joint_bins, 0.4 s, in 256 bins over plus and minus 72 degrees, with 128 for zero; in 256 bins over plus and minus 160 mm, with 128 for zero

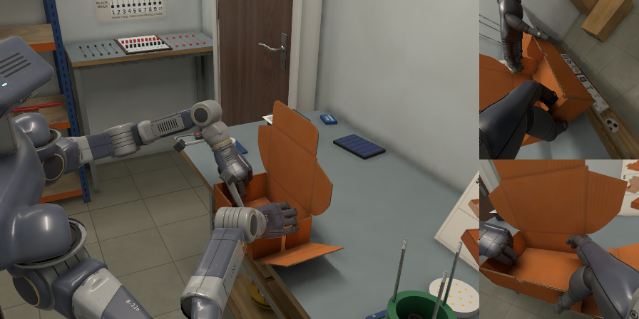R joints 56 86 -85 106 77 -39 69, 523 -68 70, 2 71 -71, 100 1 5, 96, tips -6 1 122, 21 130 107, 4 130 108, -13 130 105, -32 124 84. L joints 35 78 -64 81 87 -82 -54, 552 109 36, 29 10 -95, -1 99 11, 5, tips 14 -32 124, 22 -52 122, 6 -52 121, -11 -43 52, -23 -42 51. Torso joints 373. Base. Camera 117 -898 727, 36 81 -47, 91 -40 0

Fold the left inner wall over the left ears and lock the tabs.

128 128 128 128 128 128 128 255 128 128 128 128 128 128 128 128 128 128 128 128 128 128 128 127 130 127 128 126 126 130 0 130 124 125 128 130 126 127 130 127 128 128 128 128 128 128 128 128 128 128
